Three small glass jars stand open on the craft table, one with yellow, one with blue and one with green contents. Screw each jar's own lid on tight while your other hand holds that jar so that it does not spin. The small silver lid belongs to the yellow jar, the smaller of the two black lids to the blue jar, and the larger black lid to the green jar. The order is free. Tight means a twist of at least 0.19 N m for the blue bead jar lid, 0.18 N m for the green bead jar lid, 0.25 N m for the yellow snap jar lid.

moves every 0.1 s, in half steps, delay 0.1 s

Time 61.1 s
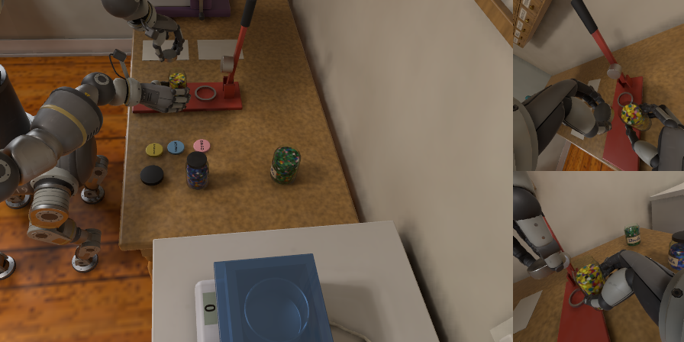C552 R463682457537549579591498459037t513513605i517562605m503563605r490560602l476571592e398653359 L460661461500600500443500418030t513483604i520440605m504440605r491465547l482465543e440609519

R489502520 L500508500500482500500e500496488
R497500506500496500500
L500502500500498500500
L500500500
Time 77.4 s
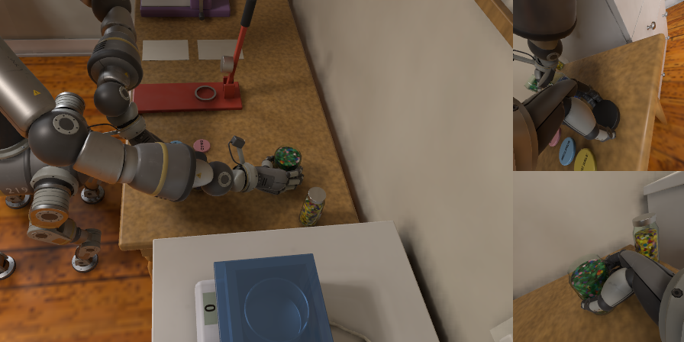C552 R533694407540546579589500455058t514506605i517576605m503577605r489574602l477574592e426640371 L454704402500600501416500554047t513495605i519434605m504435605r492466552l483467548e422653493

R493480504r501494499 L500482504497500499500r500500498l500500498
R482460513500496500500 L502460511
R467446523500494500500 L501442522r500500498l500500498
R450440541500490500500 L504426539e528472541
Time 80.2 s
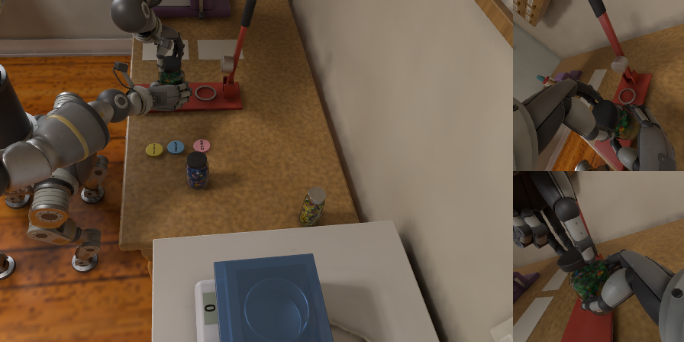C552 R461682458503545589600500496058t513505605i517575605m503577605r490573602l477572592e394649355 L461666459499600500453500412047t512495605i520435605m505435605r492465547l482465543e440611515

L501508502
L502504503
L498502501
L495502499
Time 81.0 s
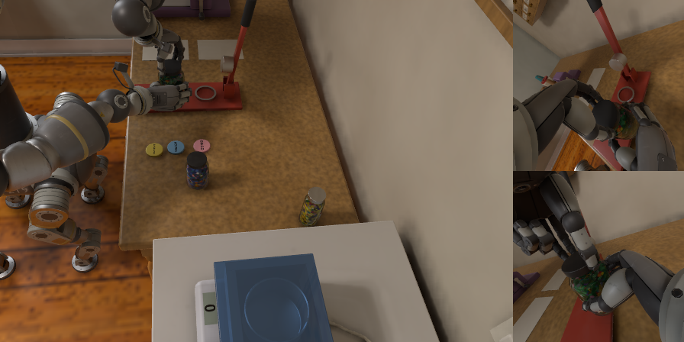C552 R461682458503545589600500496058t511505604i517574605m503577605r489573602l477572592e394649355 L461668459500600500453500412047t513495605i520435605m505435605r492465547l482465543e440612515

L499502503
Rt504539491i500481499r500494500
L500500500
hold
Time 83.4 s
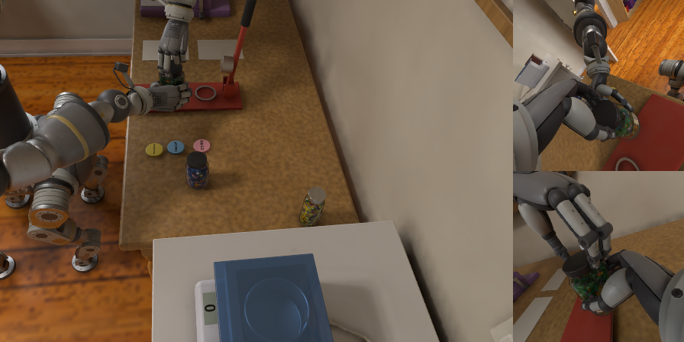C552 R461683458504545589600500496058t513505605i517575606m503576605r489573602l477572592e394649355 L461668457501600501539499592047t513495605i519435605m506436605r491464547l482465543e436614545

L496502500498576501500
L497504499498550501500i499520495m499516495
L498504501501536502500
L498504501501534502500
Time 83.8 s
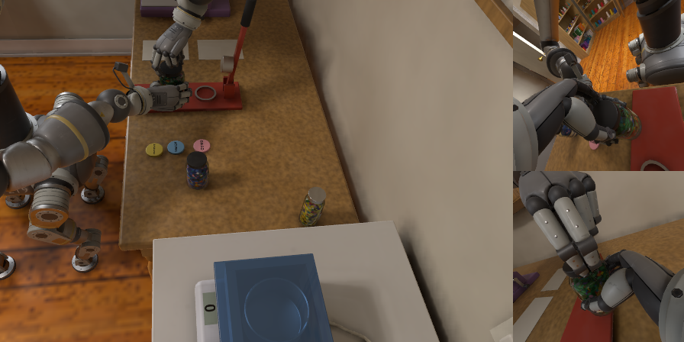C552 R461683458504546589600500496058t513505605i517575606m503576605r489573602l477572592e394649355 L460668458501600500574500568047t513496605i520435605m506436605r491464547l482465543e438618536

L498504501501532502500
L498504501501532502500
L498502501500534500500
L498502501500550500500
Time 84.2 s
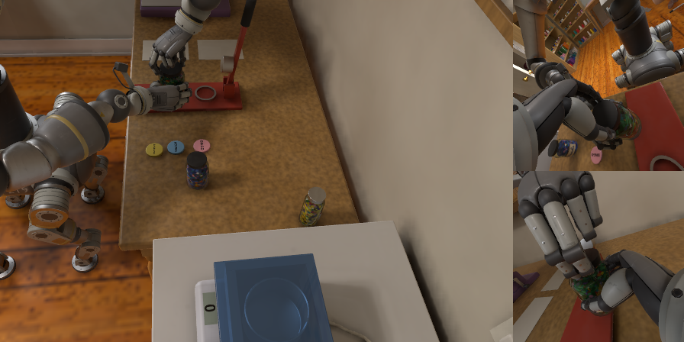C552 R461683458504545589600500496058t513505605i517575606m503576605r489573602l477572592e394649355 L460668458501600499588500548047t513496605i520435605m506436605r491464547l482465543e439618530

L499502503501574502500
L499504503503590501500
L499504503502596499500
L499502503500584500500
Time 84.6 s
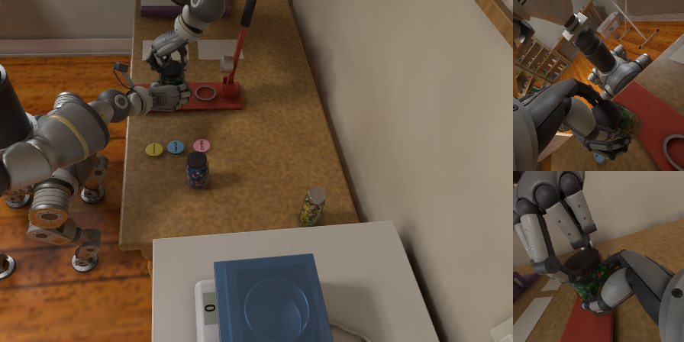C552 R461683458504546589600500496058t513505605i517575606m503576605r489573602l477572592e394649355 L460669458501600499599499489047t513495605i520435605m506436605r491464547l482465543e439618516

L499502503501556502500
L499502503503532501500
L501502502502524499500t498461491
L501502502502522499500
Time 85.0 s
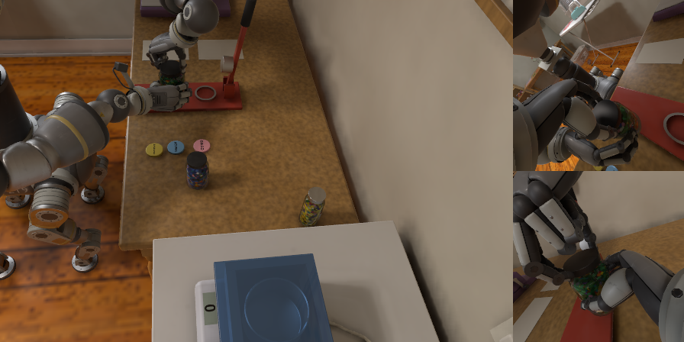C552 R461683458504546589600500495058t514505605i517575606m503576605r489573602l477572592e394650355 L460668458500600499592500460047t517496605i520435605m505437605r491464547l482465543e439617510

L498502501500522500500t496461491
Rt501539491 L500504500500520500500
L500504500500518500500t495461491
L500502500502516499500
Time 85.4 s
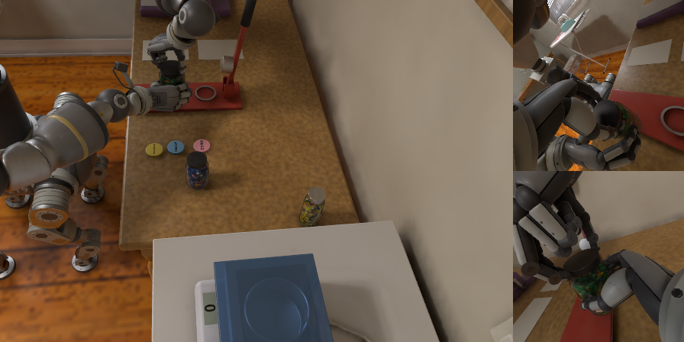C552 R461683458505546589600500495058t514505605i517575606m503576605r489573602l477572592e394650355 L460669459499600499585500448047t517496605i519435605m505437605r491464547l482465543e439617509

R500500500500500500500 L500500500500498500500t494461491
hold
Lt493461491m501515496
hold
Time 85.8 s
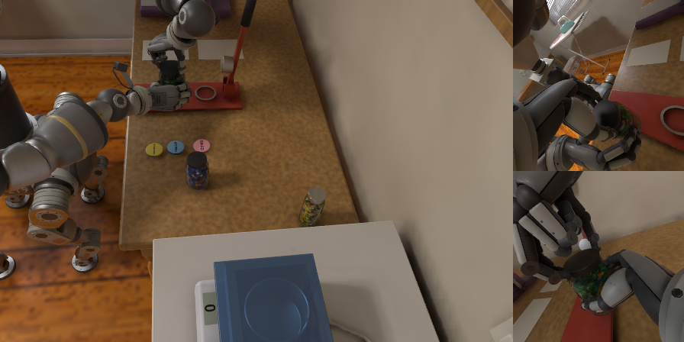C552 R461683458505546589600500494058t514505605i517575606m503576605r489573602l477572592e393650355 L460669459499600499586500449047t515496605i520435605m505436605r491464547l482465543e439617509

hold
Lt498469495i498515497m500513497
Lt498488499i499506499m500505499
Rt500538491m501488499r501494500 Lt500501500i500499500m499500500
Lm500499500
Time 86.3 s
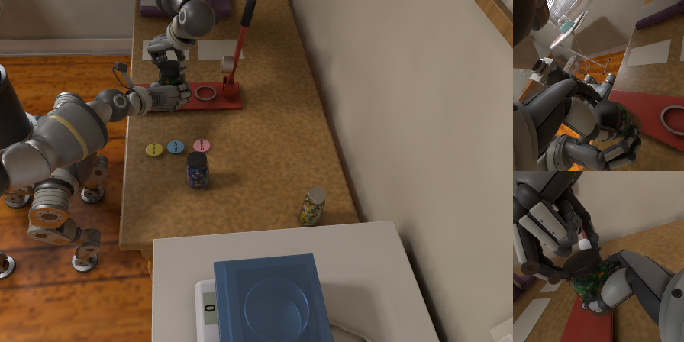C552 R461683458505546589600499494058t514505605i517575606m503576605r489573602l477572592e393650355 L460668458499600499586500449049t516497604i520435605m505436605r491464547l482465543e439617509

hold
Lt499500500i500499500m501499500
Lt499501500i500497500m500497500
Lt498504500i500492500m500491500r500500501l500500501
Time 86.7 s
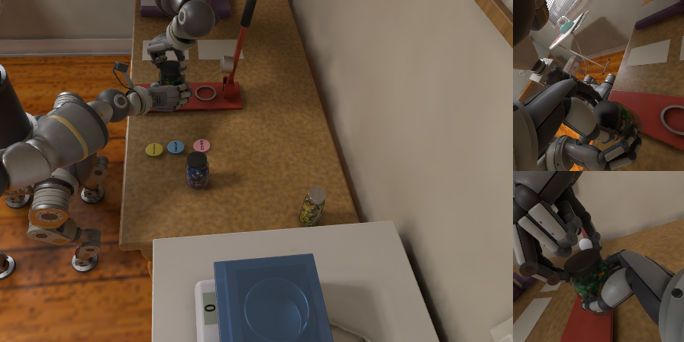C552 R461683458505546589600500495058t513505605i518575606m503577605r489573602l477572592e393650355 L460669458499600499586500449053t515499604i520433605m506434605r491464547l482465543e439617509

Li500492500m500488499r501503503l501503503
Lt498501500m500492500r500502505l500501503
L500498500i500496500m500496500r500501503l501501505
L500486500t499501500i500495500m500497500r500500502l500501504
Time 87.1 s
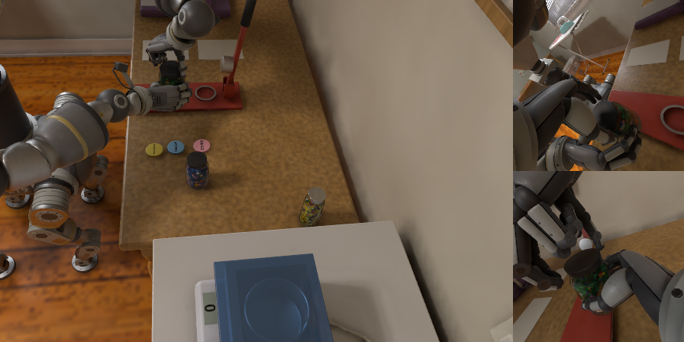C552 R461683458505546589600500495058t513505605i518575606m503577605r489573602l477572592e394650355 L460669458499600499586500449065t513502604i520425605m506423605r492466551l482466545e439617509

R500498500 L501468502t500501500r500500502e502472503
R504496500 L503450510502500499500t500499500e504452511
R511490496500502500500 L507438519r500500502l501500501e504442519
R536480486500506500500 L507448524r500500502e503450521
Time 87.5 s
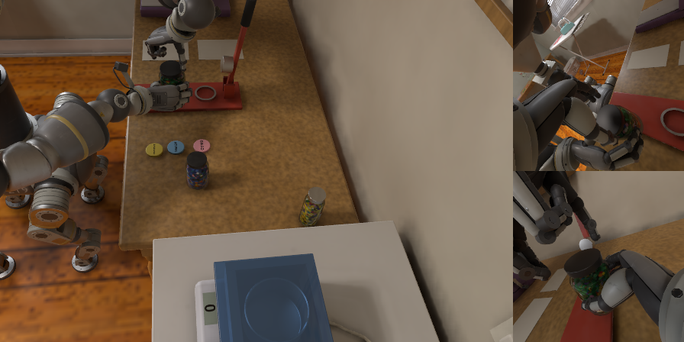C552 R462682458505546589600500495058t513505605i518575606m503577605r489573602l477572592e394649355 L460661460500600500586500449069t513502604i520421605m506421605r492466553l482468549e440608511

R561468474500510500500 L507464524500500500500e500462521
R582470458500514500500 L505482513r500500502
R590476444500516500500 L503492505r500500501
R592484435500516500500
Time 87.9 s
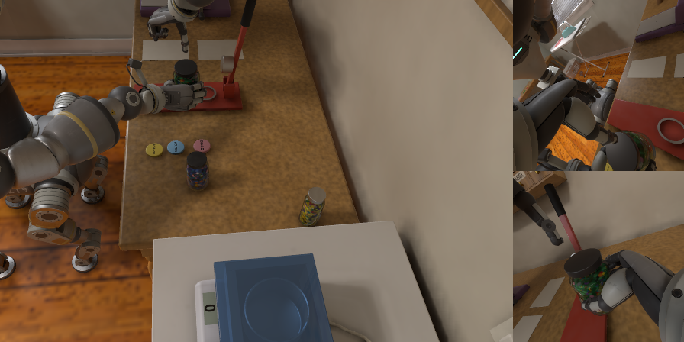C552 R476677451512546588599500487058t513505605i518575606m503577605r489573602l477572592e400644354 L462654464500600500586500449068t513501605i520421605m506421605r492466555l482467550e440603514

R593490433500514500500 L500500500
R592496431500514500500
R591500429500514500500i498480498m501487499r502494500
R590508427501514502500
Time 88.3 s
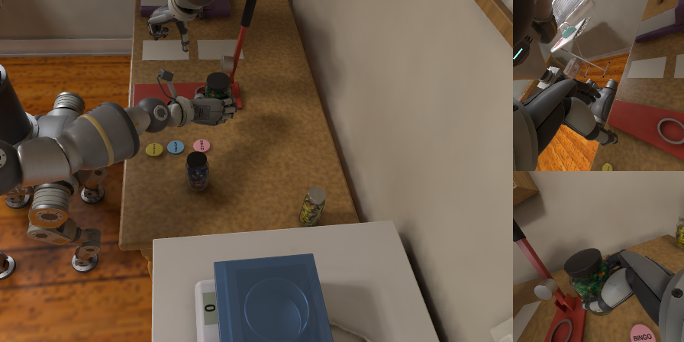C552 R496675436521545587597500476058t513505605i518575606m503577605r489573602l477572592e406639355 L462654464500600500586500449068t513501605i520421605m506421605r492466555l482467550e440603514

R590512427500516500500
R587520427498516501500
R584526429498514501500
R583534431500514500500
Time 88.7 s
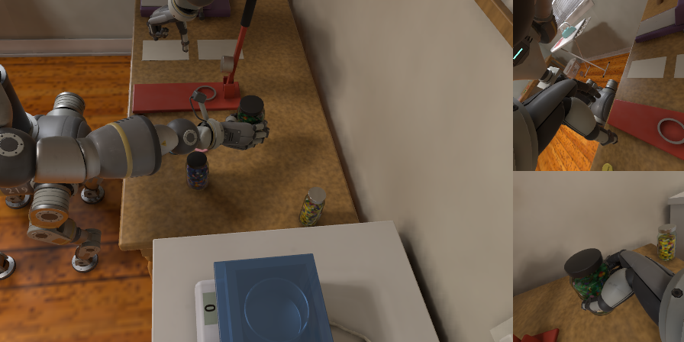C552 R515679421530546584594501466058t513505605i517575605m503577605r489573602l477572592e415634359 L462654464500600500586500449068t513501605i520421605m506421605r492466555l482467550e440603514

R577546437500514500500
R562552451500512500500
R546552464500510500500
R526548478
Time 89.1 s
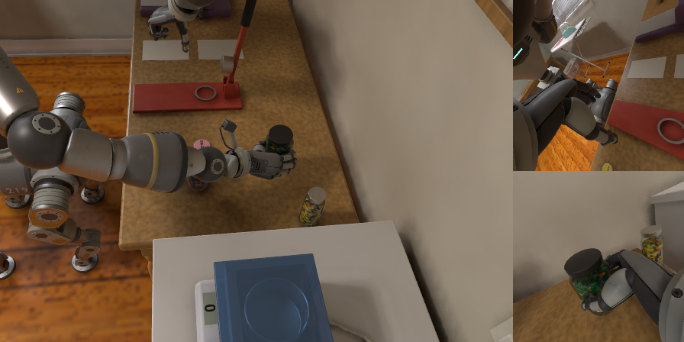C552 R530688409537545581591501458058t513505605i517575605m503577605r489573602l477572592e426635368 L462654464500600500586500449068t513501605i520421605m506421605r492466555l482467550e440603514

R513538490498504501500
R504522495
Rt501531495i499484499m501490499r501495500
R499504498t500512499i500494500m500496500r500498500
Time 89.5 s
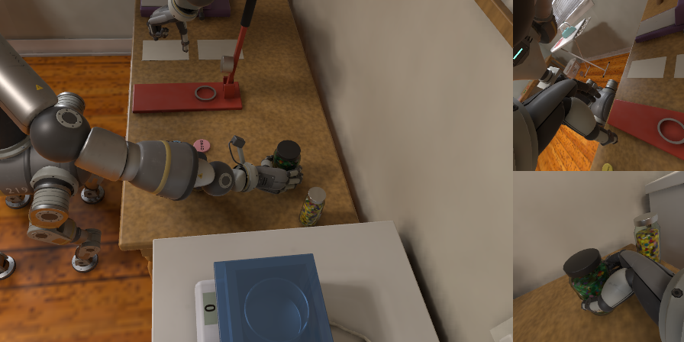C552 R533694407539546580590501456058t513505605i517575605m503577605r490573602l477572592e428637372 L462654464500600500586500449068t513501605i520421605m506421605r492466555l482467550e440603514

Rt499500500i500501500m499500500r500501500
Rt499500500m500501500l500501500
Rt499500500i500501500m500501500r500501500l500502500
Ri500501500m500501500r500501500l500501500
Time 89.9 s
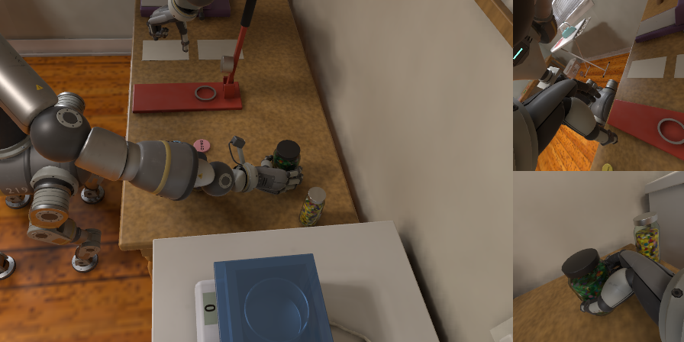C552 R533695407539546580590501456063t513502604i517576605m503578605r490574602l476573592e428638372 L462654464500600500586500449068t513501605i520421605m506421605r492466555l482467550e440603514

Rt500499500i500503500m500503500r500503500l500503500
Rt500495499i500506500m500506500r500506500l500506498
Rt500490499i500508500m500509500r500509500l500509497
Rt500491500i500507500m500509500r500509500l500508496
Rt500495500i500505499m500505500
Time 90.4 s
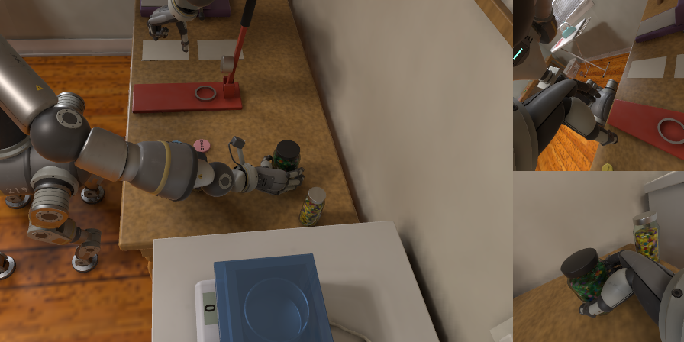C552 R533695407539546580590501456078t513495604i517585605m503586605r490582603l476581589e428638372 L462654464500600500586500449068t513501605i520421605m506421605r492466555l482467550e440603514

Rt500500501i500501500m500501500r500502500
Rm500499500
Ri500499500m500498500
Ri500498500m500497500
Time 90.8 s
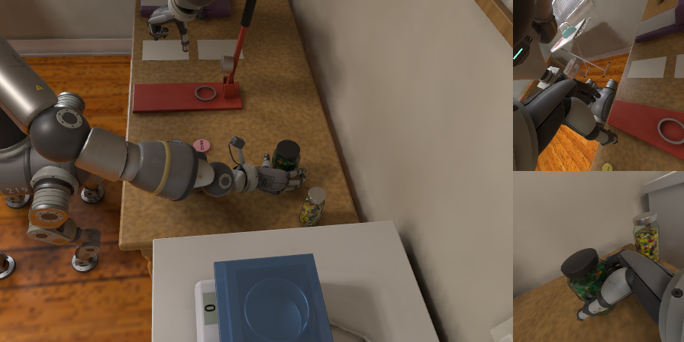C552 R533695407539546580590501456080t513493604i517585605m503586605r490586603l477582589e428638372 L462654464500600500586500449068t513501605i520421605m506421605r492466555l482467550e440603514

Rm500497500
hold
R500498500
R496494493
R493488483
R484476465 L500500500
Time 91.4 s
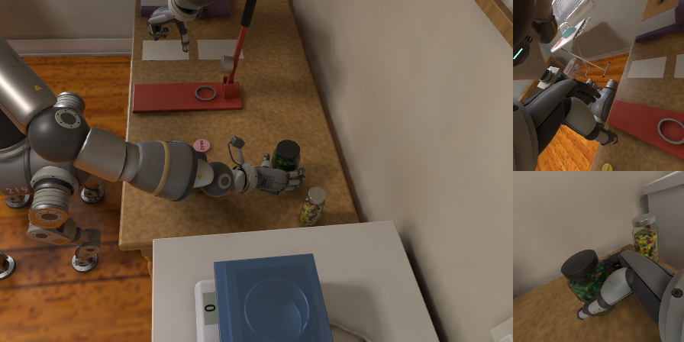C552 R532694405539546580590501456079t513493604i517585605m503585605r490586603l477582589e427637370 L462654464500600500586500449068t513501605i520421605m506421605r492466555l482467550e440603514

R476464449
R472448443502502499500
R474436450
R479426459
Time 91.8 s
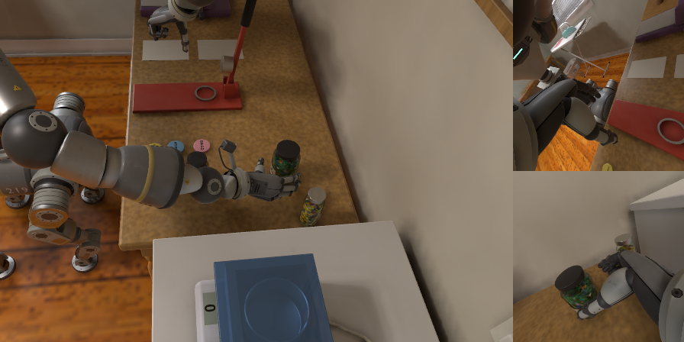C552 R527683394540545580589501455079t513493604i517585605m503585605r490586603l477582589e420628360 L462654464500600500586500449068t513501605i520421605m506421605r492466555l482467550e440603514

R484424468
R488440479
R493462488
R497484495
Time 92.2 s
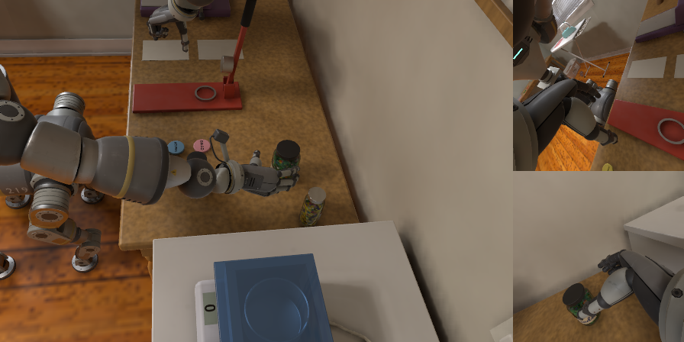C552 R524670389540545580589501455079t513493604i517585605m503585605r490586603l477582589e416618355 L462654464500600500586500449068t513501605i520421605m506421605r492466555l482467550e440603513

hold
hold
R502498499
hold
hold
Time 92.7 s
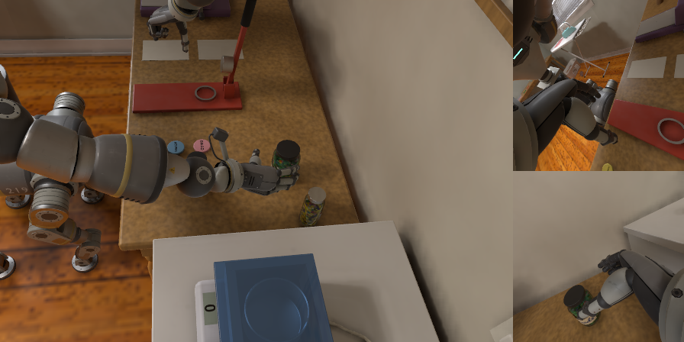C552 R524670389540545580589501455079t513493604i517585605m503585605r490586603l477582589e416618354 L462654464500600500586500449068t513501605i520421605m506421605r492466555l482467550e440603514

hold
hold
hold
hold
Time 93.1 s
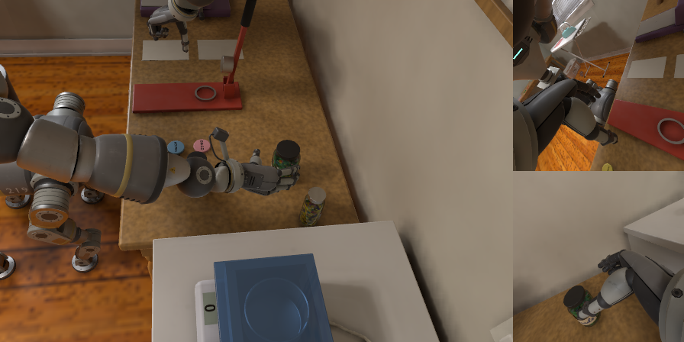C552 R524670389540545580589501455079t513493604i517585605m503585605r490586603l477582589e416618355 L462654464500600500586500449068t513501605i520421605m506421605r492466555l482467550e440603514

hold
hold
hold
hold
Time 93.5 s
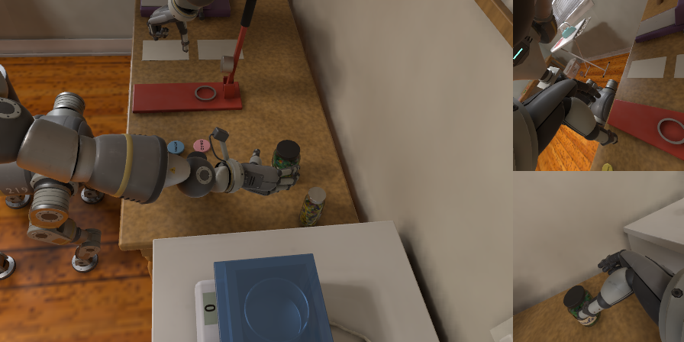C552 R524670389540545580589501455079t513493604i517585605m503585605r490586603l477582589e416618355 L462654464500600500586500449068t513501605i520421605m506421605r492466555l482467550e440603514

done
